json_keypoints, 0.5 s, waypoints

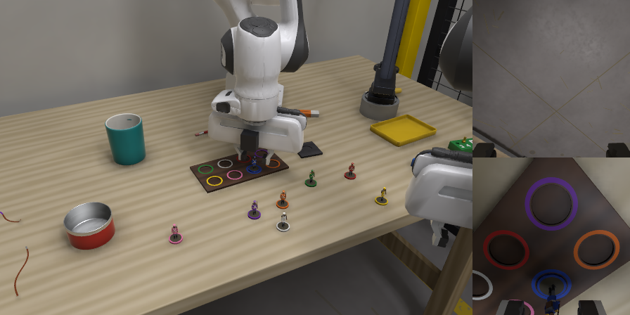R 394 -242 39, 0 0 -100, -3 100 0, 38. L 648 134 148, 0 0 -100, 0 100 0, 80. Camera 1080 -36 508, -79 -28 -55, -34 94 0
{"right": {"points": [393.5, -242.4, 158.9, 394.9, -271.4, 38.9, 393.0, -213.1, 38.9]}, "left": {"points": [648.0, 133.7, 267.6, 648.1, 183.7, 147.6, 648.0, 83.7, 147.7]}}

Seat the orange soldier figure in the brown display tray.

{"right": {"points": [445.2, -192.7, 185.9, 446.5, -221.6, 65.9, 444.6, -163.3, 66.0]}, "left": {"points": [647.9, 133.4, 267.7, 648.0, 183.4, 147.7, 647.9, 83.4, 147.8]}}
